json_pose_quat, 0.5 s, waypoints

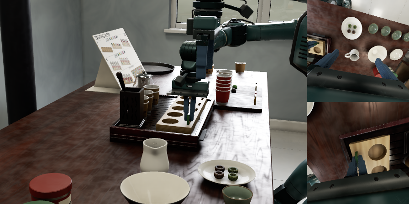R 458 104 87, 0 0 -100, 100 0 0, 6. L 381 387 301, 0 0 -100, 0 100 0, 110. Base. Camera 264 1299 476, 24 -93 -27, -97 -26 2
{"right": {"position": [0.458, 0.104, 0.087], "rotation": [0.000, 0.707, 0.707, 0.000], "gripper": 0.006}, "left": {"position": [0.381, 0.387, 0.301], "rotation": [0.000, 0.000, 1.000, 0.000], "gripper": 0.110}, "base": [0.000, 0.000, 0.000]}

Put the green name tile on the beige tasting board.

{"right": {"gripper": 0.024}}
